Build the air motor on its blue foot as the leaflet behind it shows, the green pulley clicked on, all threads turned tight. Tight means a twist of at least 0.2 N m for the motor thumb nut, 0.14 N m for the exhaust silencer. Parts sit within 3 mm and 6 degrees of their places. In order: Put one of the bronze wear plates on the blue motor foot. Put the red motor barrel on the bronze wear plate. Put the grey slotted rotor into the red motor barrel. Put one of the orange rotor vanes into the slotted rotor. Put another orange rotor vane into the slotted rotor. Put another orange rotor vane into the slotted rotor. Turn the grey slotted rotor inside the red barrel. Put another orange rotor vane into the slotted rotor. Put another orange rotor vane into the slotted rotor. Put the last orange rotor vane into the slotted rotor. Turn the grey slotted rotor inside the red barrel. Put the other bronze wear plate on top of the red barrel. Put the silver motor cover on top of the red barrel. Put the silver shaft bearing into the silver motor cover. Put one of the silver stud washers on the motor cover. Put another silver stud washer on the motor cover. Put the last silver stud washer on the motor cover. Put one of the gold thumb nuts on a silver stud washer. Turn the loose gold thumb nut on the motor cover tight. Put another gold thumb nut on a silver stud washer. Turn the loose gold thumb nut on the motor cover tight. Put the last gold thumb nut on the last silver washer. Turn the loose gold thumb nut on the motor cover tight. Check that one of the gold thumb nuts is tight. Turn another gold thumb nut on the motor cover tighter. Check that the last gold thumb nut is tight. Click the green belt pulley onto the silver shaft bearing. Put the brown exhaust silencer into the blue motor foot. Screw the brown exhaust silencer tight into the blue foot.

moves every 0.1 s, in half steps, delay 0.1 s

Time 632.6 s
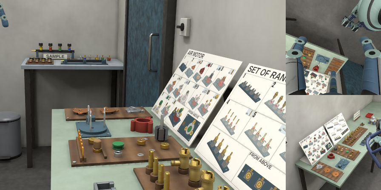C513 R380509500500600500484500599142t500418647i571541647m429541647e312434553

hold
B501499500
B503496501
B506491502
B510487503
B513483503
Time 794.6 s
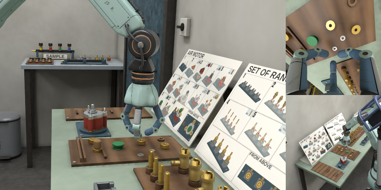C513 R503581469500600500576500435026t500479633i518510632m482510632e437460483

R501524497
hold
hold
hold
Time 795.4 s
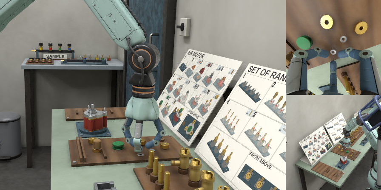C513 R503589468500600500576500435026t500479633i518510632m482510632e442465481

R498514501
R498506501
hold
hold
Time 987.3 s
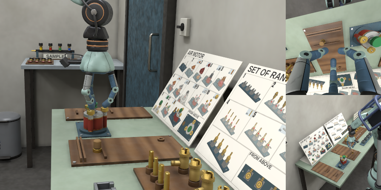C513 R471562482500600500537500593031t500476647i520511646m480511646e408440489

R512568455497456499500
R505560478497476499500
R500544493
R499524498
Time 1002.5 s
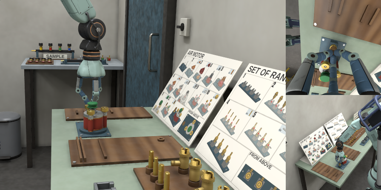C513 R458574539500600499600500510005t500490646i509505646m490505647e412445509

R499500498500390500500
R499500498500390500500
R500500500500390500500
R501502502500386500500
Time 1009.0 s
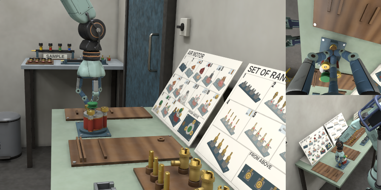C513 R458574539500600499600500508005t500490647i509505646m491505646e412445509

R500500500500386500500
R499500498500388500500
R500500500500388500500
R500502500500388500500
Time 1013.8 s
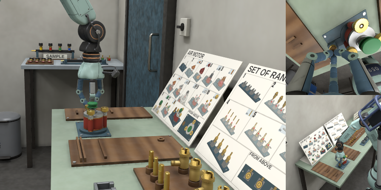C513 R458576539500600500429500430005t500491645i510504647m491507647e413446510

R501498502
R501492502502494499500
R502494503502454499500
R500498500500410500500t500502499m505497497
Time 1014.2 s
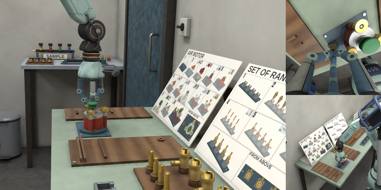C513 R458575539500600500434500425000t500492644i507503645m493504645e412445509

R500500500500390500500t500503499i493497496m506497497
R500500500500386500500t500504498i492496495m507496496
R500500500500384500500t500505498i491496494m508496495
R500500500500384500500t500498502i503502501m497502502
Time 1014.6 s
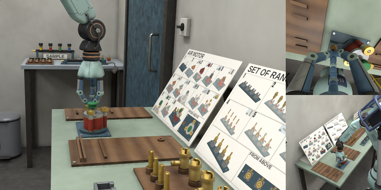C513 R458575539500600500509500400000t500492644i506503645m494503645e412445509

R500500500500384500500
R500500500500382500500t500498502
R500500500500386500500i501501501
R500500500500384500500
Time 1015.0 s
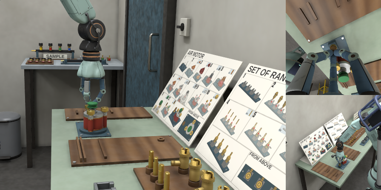C513 R458575539500600500583500444004t500490647i509505646m491505646e412445509

R500502500500386500500
R500502500500386500500
R500500500500396500500
R500500500500440500500
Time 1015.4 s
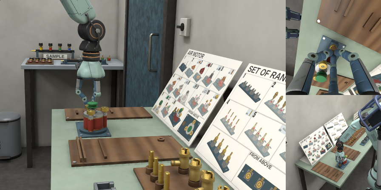C513 R458575539500600500597500525005t500490647i509505647m491505647e412445509

R500500500498480501500
hold
R500500500500500500500
hold
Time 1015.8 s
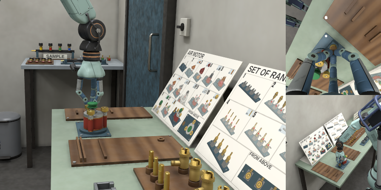C513 R458575539500600499591500542005t500490647i509505647m491505647e412445509

hold
R500500500500462500500
R501502497500424500500
R501502497500412500500
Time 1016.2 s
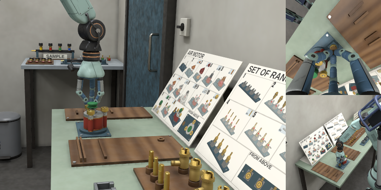C513 R458575539500600499581500559005t500490647i509505647m491505647e412445509

R500502500500416500500
R500506500500448500500
R500512500500490500500
R500512500500546500500
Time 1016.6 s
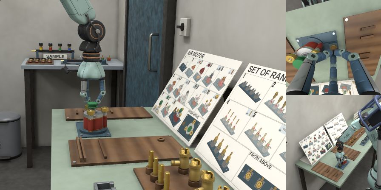C513 R458575539500600500545500589005t500490647i509505646m491505647e413445509

R500512500500594500500
R499512498499616503500
R499510498499620503500i499502501
R499512498498620501500i498502501
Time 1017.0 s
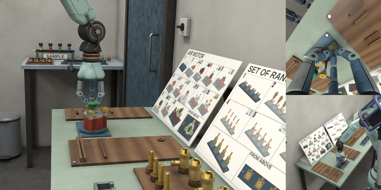C513 R459576539500600500591500542006t500490647i511504646m491506646e413446510

R499512498500620500500
R499512498500620500500i497502500
R499512498498620501500m499499501
R500512500500622500500i496501499
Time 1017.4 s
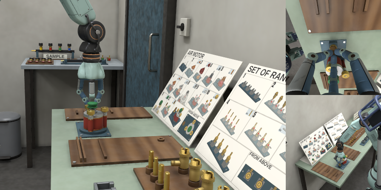C513 R458576539500600500590500457007t500490646i512505648m492507647e413446509

R500512500500612500500t500499500m498497500
R500512500500572500500i496500498
R503512501500526500500i495500498m499497500
Ri494500498
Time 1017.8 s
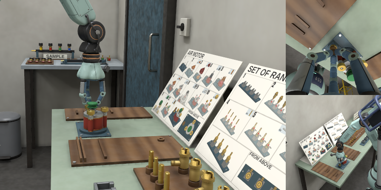C513 R458576539500600500547500412007t500490646i511506648m490506647e413446510

Rt500498502i494500498
R502508499t500491502i500504498m494501500
R500502500t500482502i507508498m486506499
R501494502t500480501i509509498m485507499
R501492502t500489500i509504500m492506500
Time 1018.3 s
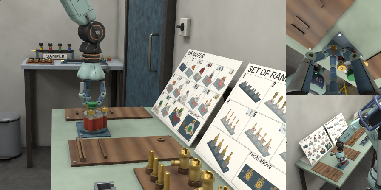C513 R458576539500600500547500412016t500482647i512509646m485507647e413446510

R500494500t500500499i505500501m499503500
Rt500504499m502501500
R500502500t500504500i501499501
R500510500
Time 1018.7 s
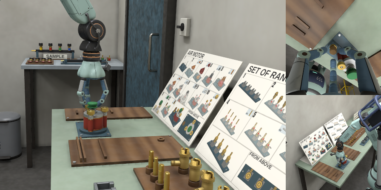C513 R458575539500600500546500411034t500474646i520513646m478512646e413445509

R500516500
R500522500
R499524498
R500516500
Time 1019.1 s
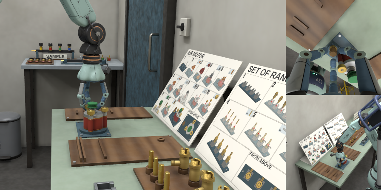C513 R458578539500600500546500411032t500476647i521512647m479512646e414447510

R500506500
hold
hold
Rt500506500i496497500m504497500
Rm509495500
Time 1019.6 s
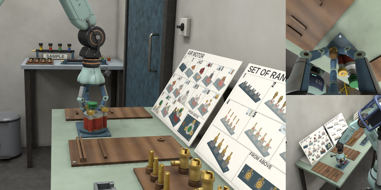C513 R458580539500600500546500411032t500476647i521512647m479512646e416448511

Rt500506500i495497500
Rt500506500i495497500m504498500
Rt500501500i495497500m500499500
Rt500506497i493496496m507495496
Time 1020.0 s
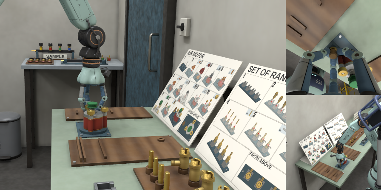C513 R458580539500600500546500411020t500482647i516509647m486509647e416447511

Rt500515492i483490489m519489489
Rt500517491i482490488m520488487
Rm519489488
R500500500500508500500i482490489
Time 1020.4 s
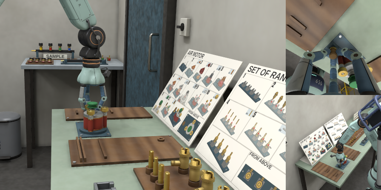C513 R458580539500600500546500411016t500483647i514508646m487508646e416448511

R500500500500514500500t500517491i481489488m520488487
R500500500500518500500
R500500500500518500500
R500500500500518500500
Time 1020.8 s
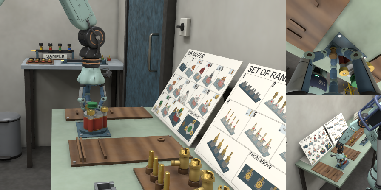C513 R458580539500600500538500408016t500483646i514507646m488509646e416448511

R500500500500518500500t500519490i477489485m521484485
R500500500500518500500t500521488i473489482m523482482
R500500500500518500500t500524486i470488479m525480479
R500500500500518500500
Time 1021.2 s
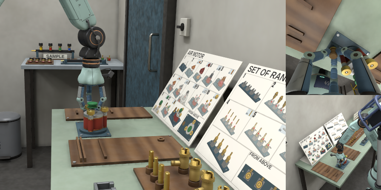C513 R458580539500600500526500403016t500483646i515506646m489509646e416448511

R500500500500518500500
R502500499500518500500m524480480
R502498499500518500500
R503498501500518500500i470490479m523479479
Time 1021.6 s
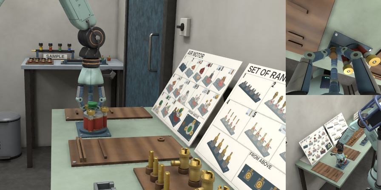C513 R458580539500600500513500401015t500484646i515506646m489509646e416448511

R503500501500518500500
R502500499500518500500
R502498499500518500500i469490479m523477479
Ri468491479
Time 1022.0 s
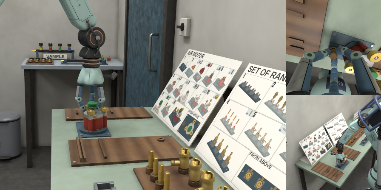C513 R458580539500600500501500400015t500484646i515505646m490509645e416448511

Rt500525485i467491478m523476478
hold
hold
R502498499500482500500t500513494i483494491m514488491
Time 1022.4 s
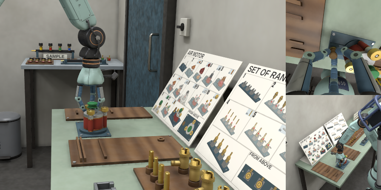C513 R458580539499600500496500400015t500484646i515506646m489509645e416448511

R502498499500466500500t500499500i499500500m501500500
R502498499500476500500t500498500i502501500m499501500
R500500500500492500500t500496500i504501500m498503500
Rt500495500i505503500m494504500
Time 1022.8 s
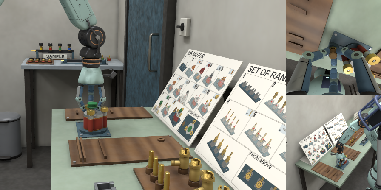C513 R458580539499600500513500401020t500481647i517507646m487510646e416448511

R500500500t500495500i504504501m492503500
Rt500498500i502503500m494501500
Ri501502500
hold
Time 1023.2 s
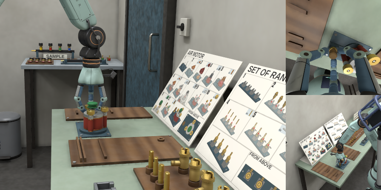C513 R458580539499600500513500401031t500476647i521511646m480512646e416448511

Ri500501500
Rt500505500i495498500m504497500
Ri491496500m508495500
Rt500505500i496498500m503498500
Rt500505500i496498500m504497500
Rt500504498i495497497m504497498
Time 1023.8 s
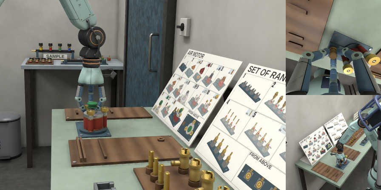C513 R458580539499600500513500401021t500481647i515509647m485509646e416448511

Rt500511495i486492492m513492493
R500500500t500514493i482490489m516491490
R501498502499506498500t500516491i480488487m519489488
R499498503499514498500t500518490i477487485m521488486
R501498502502518499500m521487486
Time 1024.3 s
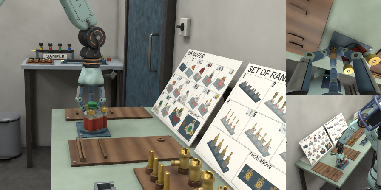C513 R458580539500600500511500401016t500483646i514508646m487508646e416448511

R501498502500518500500t500518490i476486483m522485484
R501498502500518500500t500521488i472485480m524483481
R501498502500518500500t500523486i469484477m526481478
R501496502500518500500t500524485i467484475m527480477
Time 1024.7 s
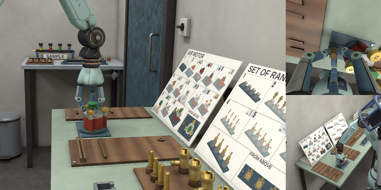C513 R458580539500600500498500400016t500484646i515507646m488509645e416448511

R502496503500518500500
R504496502502518499500m526480478
R503496501501516497500
R504496502499510498500i466486476m525479478
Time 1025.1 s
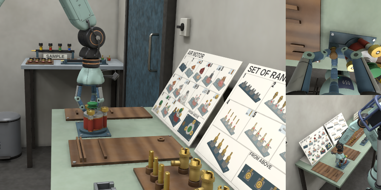C513 R458580539500600500485500401015t500484645i516506646m490510645e416448511

R504496502
Ri465487475m523478478
hold
R504496502502504499500
R504496502502512499500
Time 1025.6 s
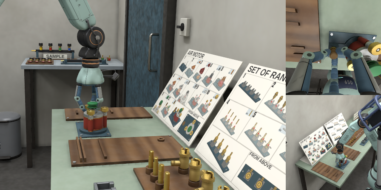C513 R458580539500600499481499402015t500484645i516506646m490510645e416448512

R504496502500518500500t501523486i464488475m523477479
R506496501500514500500
Rt501523486i464489475m522476479
hold
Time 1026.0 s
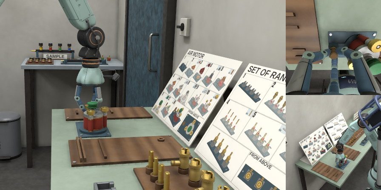C513 R458580539500600499473499404015t500484645i516506646m490510645e416448512

hold
R503496501500482500500t501512494i481493490m513489491
R503496501500466500500t500501500i499500500m501500500
R504496502502476499500t500498500i502501500m499501500
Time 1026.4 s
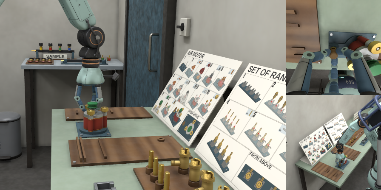C513 R458580539500600499482499402016t500484646i516507646m489510645e416448512

Rt500496500i504501500m498502500
Rt500496500i504501500m498501499
Ri503501500
Rt500499500
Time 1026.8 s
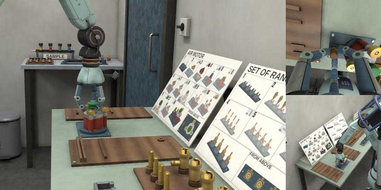C513 R458580540501600500488500401025t500480646i520509646m486513646e415447511

hold
hold
R499480498
R500458500
R500434500
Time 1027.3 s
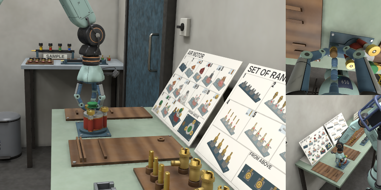C513 R458577539501600500488500401026t500479646i521509646m485513645e414447511

R500418500t500499500i500502500m497500501
R500410500t500498500m495500501
R500416500t500498501i500502500
R500434500t500498501m497500501
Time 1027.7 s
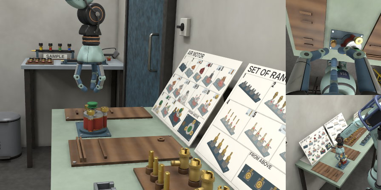C513 R458559539501600500488500401029t500478646i520511646m482512646e404441504

R500454500i500501500m498500500
R501476502
hold
hold
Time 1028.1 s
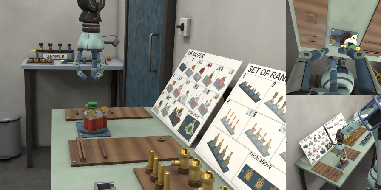C513 R458551540501600500488500401031t500477647i520512646m480512646e399438501

hold
hold
hold
hold
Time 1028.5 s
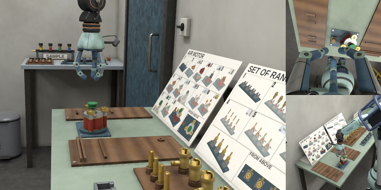C513 R458551540501600500488500401031t500477647i520512646m480512646e399438501

hold
hold
hold
hold
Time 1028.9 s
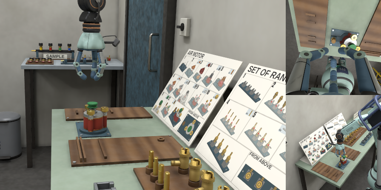C513 R458551540501600500488500401031t500477647i520512646m480512646e399438501

done
